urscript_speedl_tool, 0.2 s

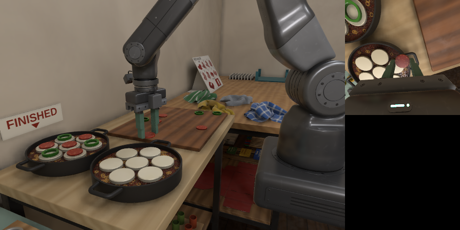R -73 238 631, 0 100 0, 68 -1 73, 40. Base. Camera 320, 0 29 96, 100 1 0

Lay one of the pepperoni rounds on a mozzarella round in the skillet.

speedl(in_tool([-0.118, -0.182, 0.003, 0.00, 0.00, 0.00]), a=5)
rq_move(163)
set_base([0.000, 0.000, 0.00])
